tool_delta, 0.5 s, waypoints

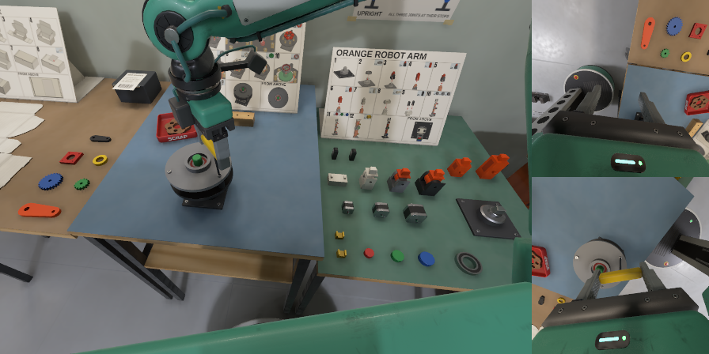R -96 301 318, 0 100 1, 57 1 -82, 71. L -439 250 213, 0 100 0, 13 0 99, 70. Base. Camera 486, 0 77 64, 100 0 0

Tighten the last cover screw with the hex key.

R500499495500500443490 L500500500500501500500 B500500500
